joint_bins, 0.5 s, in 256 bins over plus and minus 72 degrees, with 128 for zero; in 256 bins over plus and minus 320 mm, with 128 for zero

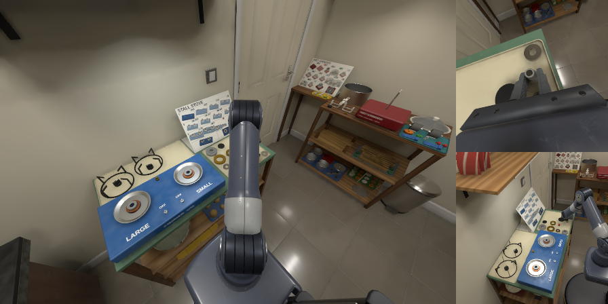R joints 42 57 87 -83 33 122, 399 -471 35, -3 -70 -71, -100 4 0, 22. Torso joints 521. Base. Camera 3 99 729, 54 -46 -71, -64 -76 0

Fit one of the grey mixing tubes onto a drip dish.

126 107 132 197 132 63 26 128 128 128 128
